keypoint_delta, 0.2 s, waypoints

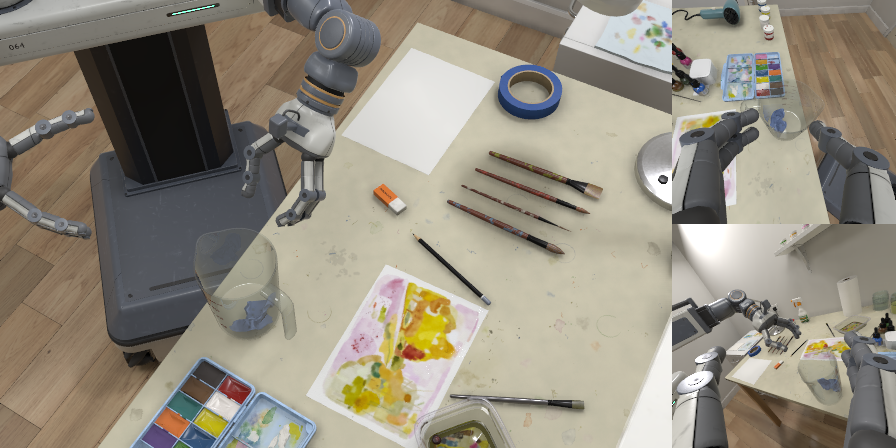R -356 814 637, 99 9 4, 1 37 -93, 126, tips 0 -75 146, 12 74 147, -12 74 147. L -130 925 664, -47 71 -53, -75 0 66, 56, tips 0 37 145, 12 -35 147, -12 -36 147. Camera 1147, -4 83 56, 100 4 0

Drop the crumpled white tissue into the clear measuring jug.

R501500500 L509495510497500503504500497t500500500i500500500m500500500
